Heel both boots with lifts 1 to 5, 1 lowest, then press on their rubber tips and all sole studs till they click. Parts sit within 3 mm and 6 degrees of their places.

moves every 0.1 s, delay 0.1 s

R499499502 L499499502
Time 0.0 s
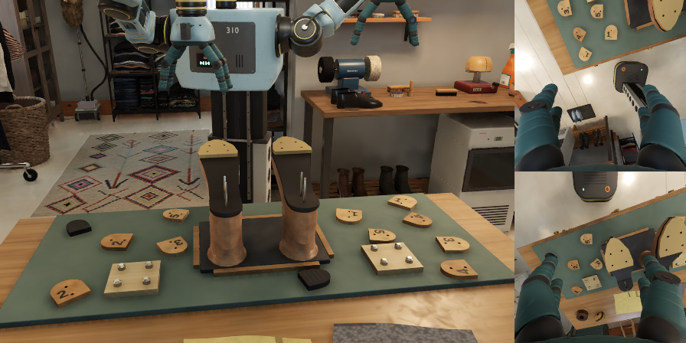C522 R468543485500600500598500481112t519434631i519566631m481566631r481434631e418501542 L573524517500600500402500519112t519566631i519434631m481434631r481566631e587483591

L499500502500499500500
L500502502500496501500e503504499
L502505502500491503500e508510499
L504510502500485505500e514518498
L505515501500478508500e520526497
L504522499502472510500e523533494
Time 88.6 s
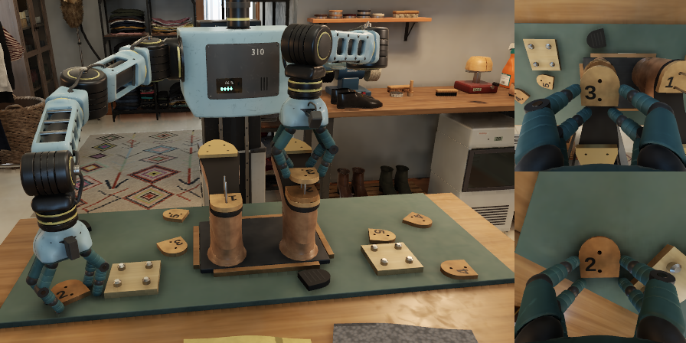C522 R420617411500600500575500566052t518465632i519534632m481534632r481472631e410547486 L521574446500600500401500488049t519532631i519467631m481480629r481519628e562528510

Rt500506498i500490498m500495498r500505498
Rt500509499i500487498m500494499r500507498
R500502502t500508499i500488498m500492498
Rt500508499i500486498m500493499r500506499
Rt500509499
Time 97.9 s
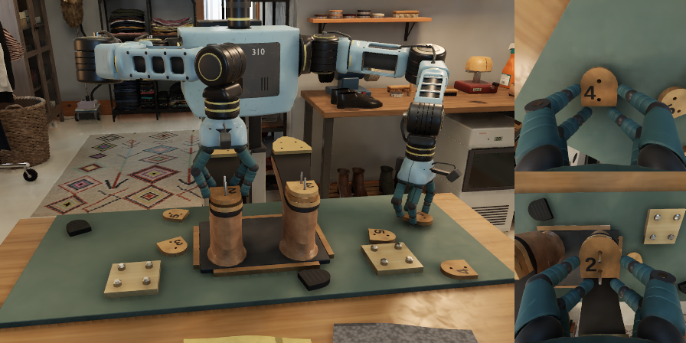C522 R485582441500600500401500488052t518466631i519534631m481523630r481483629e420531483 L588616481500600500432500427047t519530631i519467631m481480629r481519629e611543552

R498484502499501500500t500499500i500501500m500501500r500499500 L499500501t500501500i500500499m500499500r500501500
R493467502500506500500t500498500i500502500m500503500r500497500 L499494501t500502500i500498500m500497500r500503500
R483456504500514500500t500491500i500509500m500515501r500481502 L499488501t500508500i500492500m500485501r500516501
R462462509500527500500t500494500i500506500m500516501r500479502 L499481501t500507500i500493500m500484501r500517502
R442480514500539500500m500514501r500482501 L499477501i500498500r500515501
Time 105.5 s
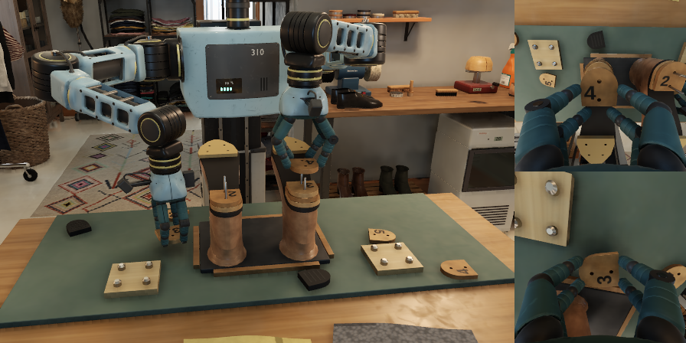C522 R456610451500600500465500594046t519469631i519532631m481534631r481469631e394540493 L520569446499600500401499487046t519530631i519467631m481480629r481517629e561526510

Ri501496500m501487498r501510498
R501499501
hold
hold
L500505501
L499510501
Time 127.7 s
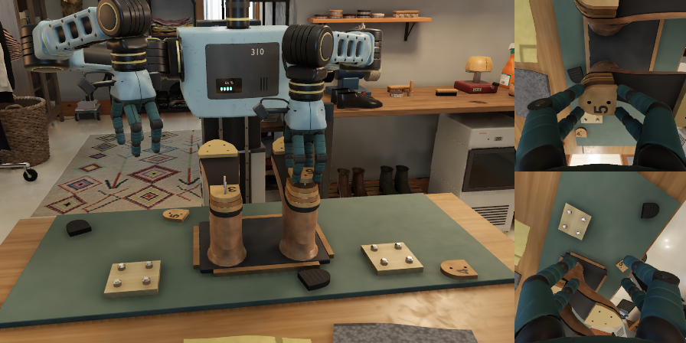C522 R444563451500600500444500583063t519461631i519539631m481540631r481461631e388526499 L521575443500600500489500599042t518529630i519471631m481469631r481529631e558529509

Lt500501500i500499500m500499500r500501500
L501495503t500503500i500497500m500497500r500503500
L501486503t500505500i500495500m500495500r500504500
L500478502t500504500
L501474502m500498500r500503500
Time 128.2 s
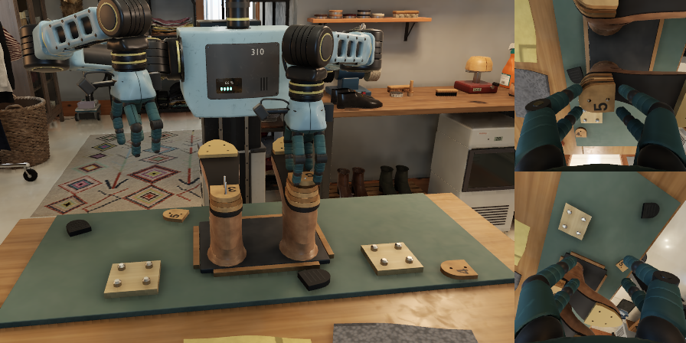C522 R444563451500600500444500583063t519461631i519539631m481540631r481461631e388526499 L521574443500600500489500599050t518533631i519467631m481465631r481533631e559529509

L500478502i500498500
L501485502t500501500r500502500
L501493502
hold
hold
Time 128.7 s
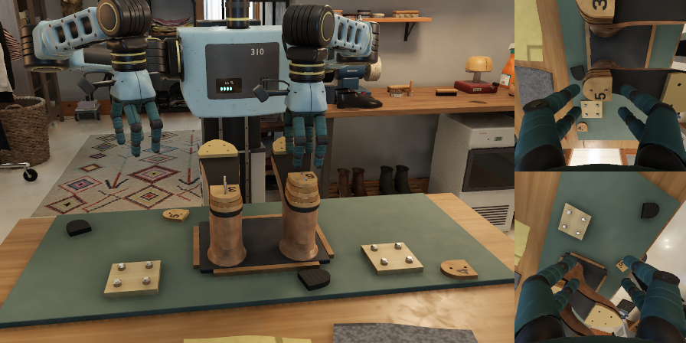C522 R444563451500600500444500583063t519461631i519539631m481540631r481461631e388526499 L521567443500600500489500599054t518535630i519465631m481464631r481535631e557525510

Lt500501501
hold
B500500499
B500502490
B499505474
B499509455
B499511441
B499512434
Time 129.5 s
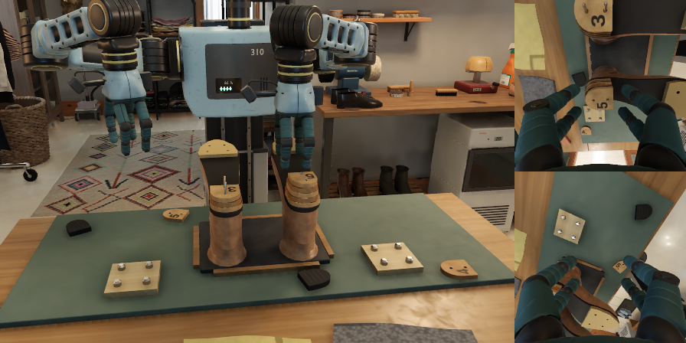C522 R438563454500600500450500586063t519461631i519539631m481540631r481461631e384526506 L514567441500600500495500600055t518536631i519465631m481464631r481535631e554525506

B499512434
B499511441
B499509455
B500505473
hold
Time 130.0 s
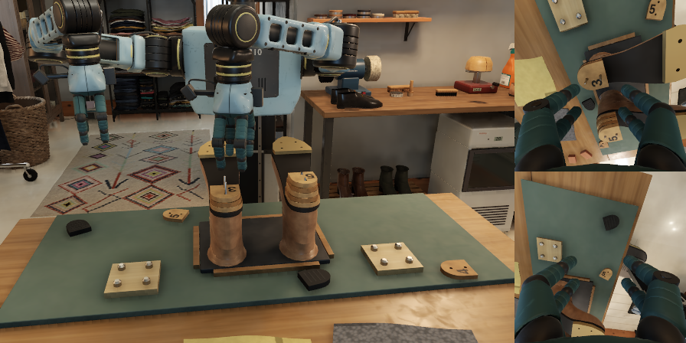C522 R419563468500600500468500595063t519461631i519539631m481540631r481461631e377526531 L490566440500600500515500599055t518536631i519465631m481464631r481535631e542525495

hold
hold
hold
L501499502500499500500
L502499502
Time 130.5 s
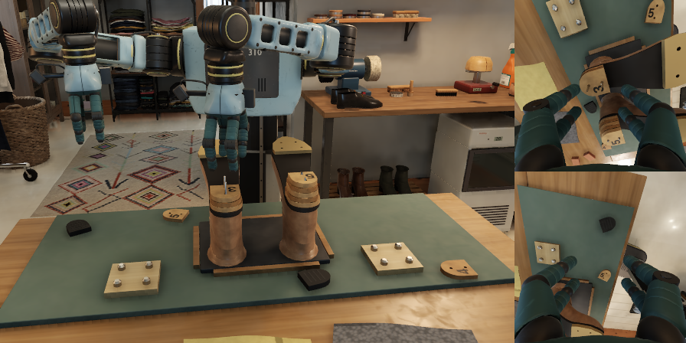C522 R416563470500600500471500596063t519461631i519539631m481540631r481461631e376526533 L487567440500600500518500598055t518536631i519465631m481464631r481535631e541525494

hold
hold
hold
hold
R506500503t500503500i500497500m500497500r500503500 L506494502500499500500i500498500r500501500
R511503506t500506500i500491500m500491500r500509500 L512489501500497500500t500503500i500496500m500497500r500504500
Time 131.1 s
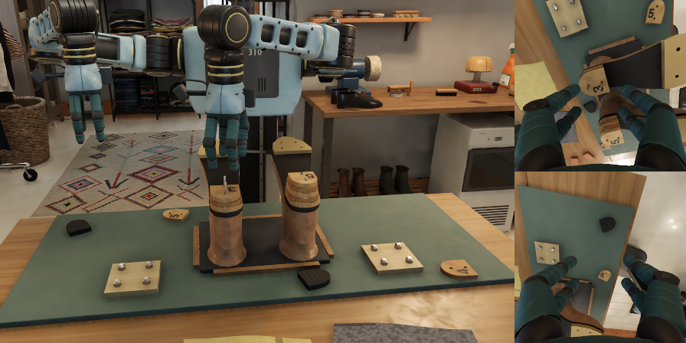C522 R416563470500600500471500596062t519461631i519539631m481540631r481461631e376526533 L487567440500600500517500598055t518536631i519465631m481464631r481535631e540525494

R521512509500503500500t500502500i500497500m500497500r500504500 L528486499500488500500
R530522512500507500500t500499500i500501500m500501500r500499500 L545488497500477500500
R540534515500512500500 L562494496500463500500
R546543518500516500500 L571500495500454500500
R549549519500519500500 L572506495500449500500
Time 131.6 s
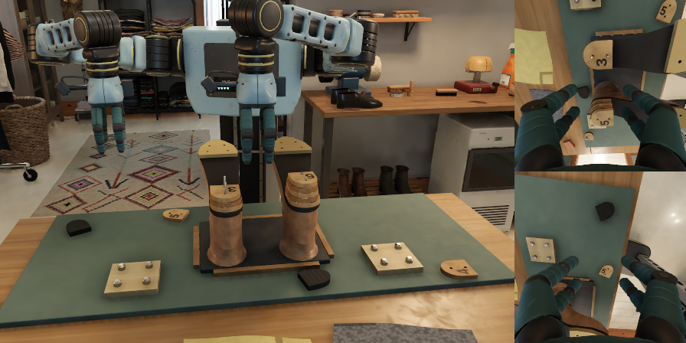C522 R427572474500600500480500598058t519463631i519537631m481537631r481463631e377528531 L503562438500600500487500599061t518539631i519461631m481461631r481539631e552524493

R548552520500520500500 L568509496500447500500
R547554520500521499500 L563511496500447500500
R545554519500520499500e517514478 L560511496500447500500
R540549517500517499500 L558512496500447500500
R533543514500513500500 L557514496501447500500
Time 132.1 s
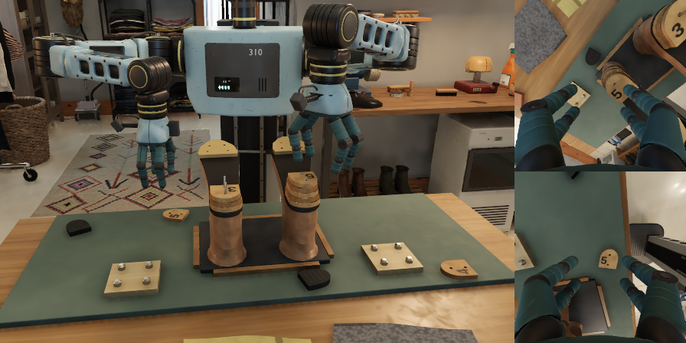C522 R446592481499600500507500600059t519462631i519537631m481538631r481463631e382534523 L529566436499600500426500567062t518539631i519461631m481461631r481539631e574526497

R525534511499509500500 L555516497501446499500
R517526508 L554516497500446499500
R510517505499502499500 L553517497500447499500
R504511503500501499500 L552518497500447500500
R501505502 L552520497500447500500
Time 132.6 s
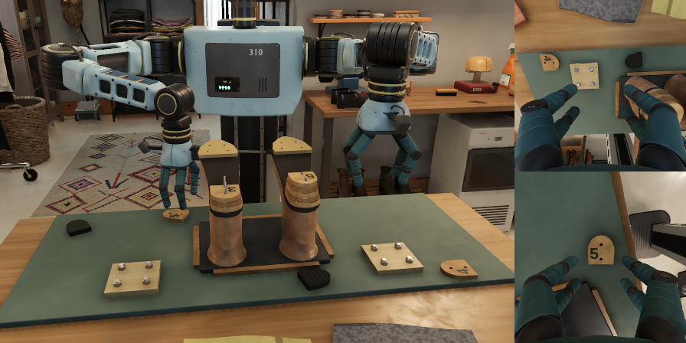C522 R457607485499600500520500598059t519462631i519537631m481538631r481463631e388538517 L555574433500600500401500485062t518539631i519461631m481461631r481539631e586530502

L553522496500447499500
L554525496500447499500
L555528496500447499500
L555533496500447499500
L555537497500448499500
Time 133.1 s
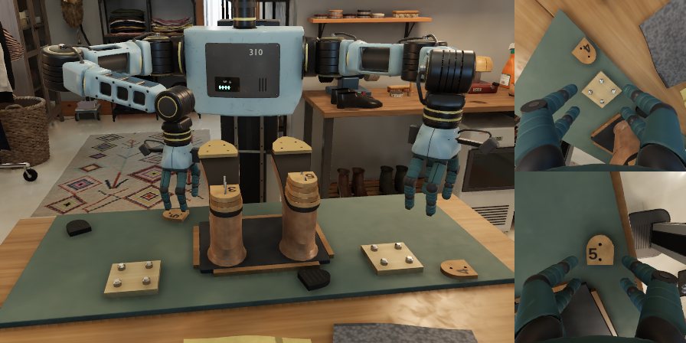C522 R457608485500600500520500598059t519462631i519537631m481538631r481463631e388539517 L576583431500600500435500424062t518539631i519461631m481461631r481539631e593534506

L550542497499452499500
L542545498499458499500
L530542499499469499500
L518535500500479499500
L507524500499489499500
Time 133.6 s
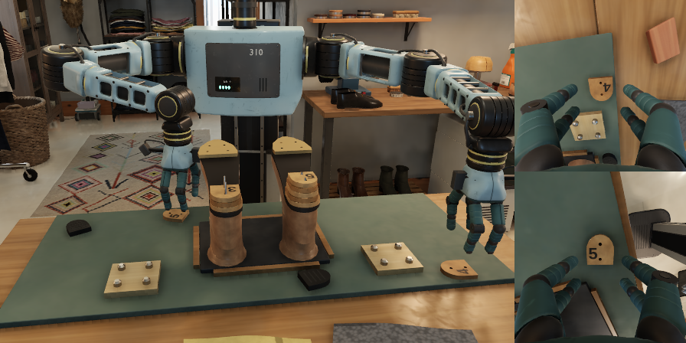C522 R457608485500600500520500598059t519462631i519537631m481538631r481463631e388539517 L597601430500600501498501400062t518539631i519461631m481461631r481539631e594541506

L502515501
L499507501
hold
hold
hold
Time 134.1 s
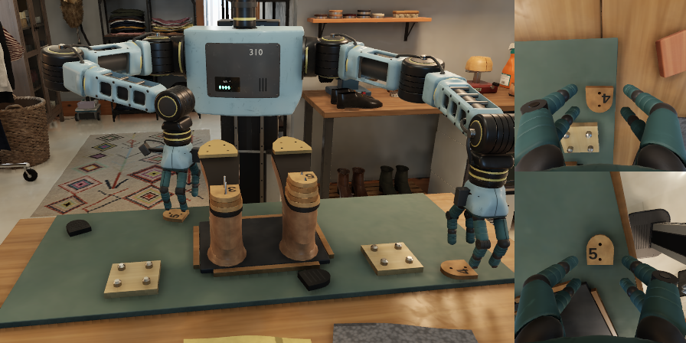C522 R457608485500600500520500598059t519462631i519537631m481538631r481463631e388539517 L599609429500600500508500400062t518539631i519461631m481461631r481539631e593544506

hold
hold
hold
R499500501 L498498501
R498500501 L497498501
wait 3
L499499502
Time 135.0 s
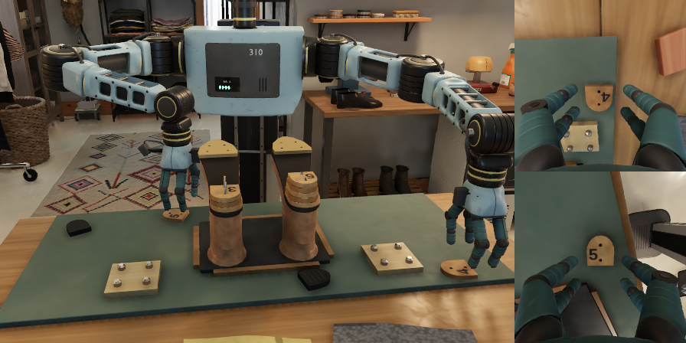C522 R456608485500600500520500598059t519462631i519537631m481538631r481463631e388539517 L598608429500600500508500400062t518539631i519461631m481461631r481539631e592544506

Rt500501500i500499500m500499500r500501500 Lt500499500i500501500m500501500r500499500
R500503501 L499503502
R500508502 L499507503
R500516502 L498515503
R500522501 L498521503
R499523501 L499523502
R499520501t500502500i500498500m500498500r500502500 L499520502t500498500i500502500m500502500r500498500
